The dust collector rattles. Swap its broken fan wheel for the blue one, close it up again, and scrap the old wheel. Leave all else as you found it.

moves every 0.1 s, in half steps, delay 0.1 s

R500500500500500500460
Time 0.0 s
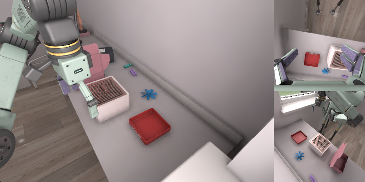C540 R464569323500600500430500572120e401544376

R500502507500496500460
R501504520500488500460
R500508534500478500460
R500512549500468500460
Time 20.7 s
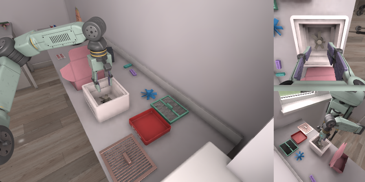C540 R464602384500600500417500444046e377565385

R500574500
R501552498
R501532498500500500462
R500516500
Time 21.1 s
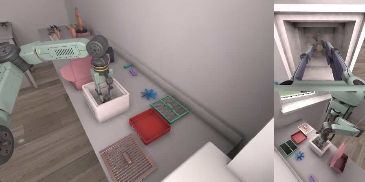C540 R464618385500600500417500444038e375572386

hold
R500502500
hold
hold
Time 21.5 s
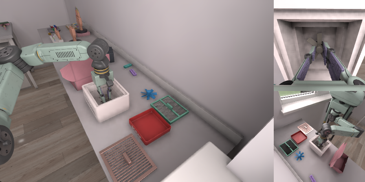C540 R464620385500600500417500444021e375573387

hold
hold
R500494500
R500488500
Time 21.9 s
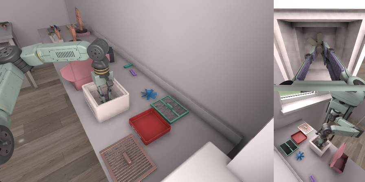C540 R464620385500600500417500444020e375573387

R500482500
R500474500
R500480500
R500482500
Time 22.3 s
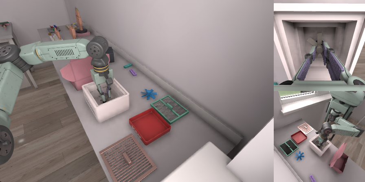C540 R464617385500600500417500444020e375572386

R500488500
R500494500
hold
hold
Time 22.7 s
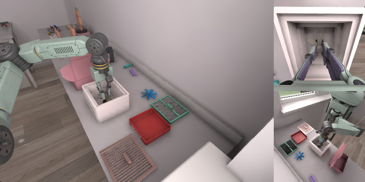C540 R464614385500600500417500444020e376571386

R500488500
R500474500
R500448500
R500428497
R505414482
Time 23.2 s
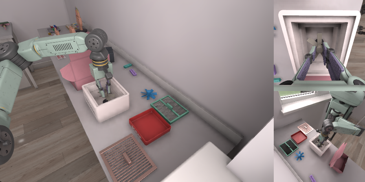C540 R464609385500600500417500444020e376568385

R510420461
R518450432
R524480410
R528498397
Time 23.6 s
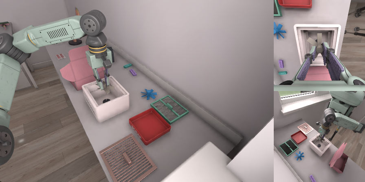C540 R466593377500600500417500444020e380559383

R527504395
R526512396
R525524405
R521554429e546526515
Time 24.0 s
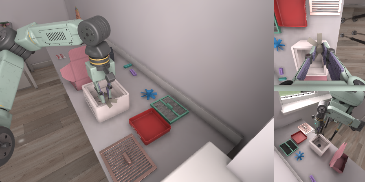C540 R472594355499600501417500444020e389554382

R514584452e536550525
R506600477
R502598490
R500582497
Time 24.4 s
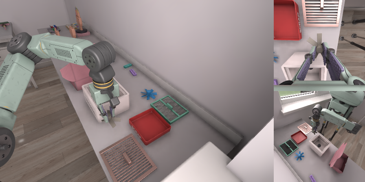C540 R475609344499600500417500444020e396560385

R500560500
R500540500
R500526500
R500514500
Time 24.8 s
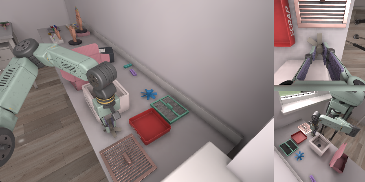C540 R475623344500600500417500444020e396566387

R500504500500500500519
hold
hold
hold
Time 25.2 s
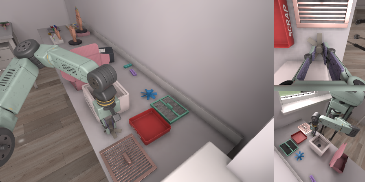C540 R475624344500600500418500443024e396567387

hold
hold
hold
hold
R500488500
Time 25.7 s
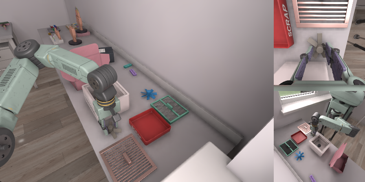C540 R475625344500600500417500444039e396567387

R500470503
R508446513
R519426525500500500527
R533420543
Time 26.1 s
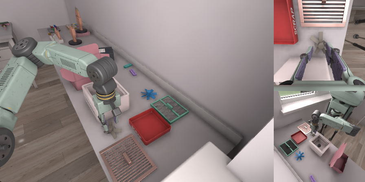C540 R476617345500600500417500443039e396565387

R545422561
R554432572
R559442580
R562462585
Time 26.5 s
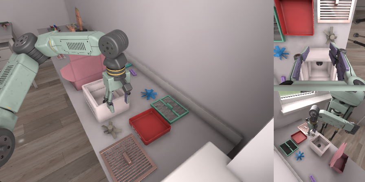C540 R486601358500600499417499444066e400560385

R567480589
R569496593
R569506593
R568520592
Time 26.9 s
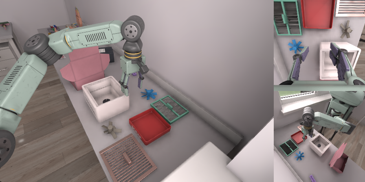C540 R499597377499600499417499444066e411560383

R567534589
R563550584
R558562577
R549572566
